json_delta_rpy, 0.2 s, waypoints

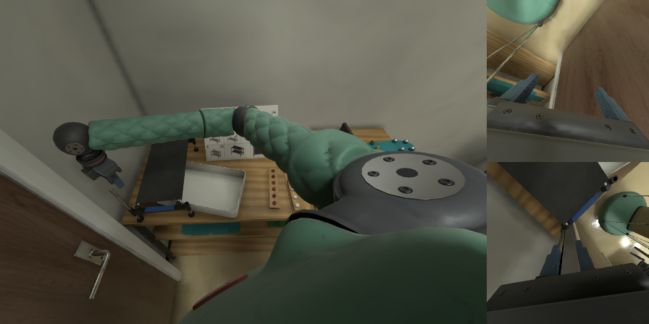R 684 77 1100, 0 0 -100, -90 -43 0, 30. L 155 300 696, 49 -6 -87, 21 98 5, 110. Base. Head -38 50. Camera 118 -43 1654, 50 -40 -77, -62 -79 0

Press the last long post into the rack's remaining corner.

{"right": {"position": {"x": -22.2, "y": -48.0, "z": -6.0}, "rotation": {"roll": -0.1, "pitch": 0.1, "yaw": -3.9}}, "left": {"position": {"x": 0.0, "y": -0.5, "z": 0.4}}, "base": {"forward": 0.0, "left": -0.1, "turn_left": 0.0}, "head": {"pan": 0.1, "tilt": 0.0}}
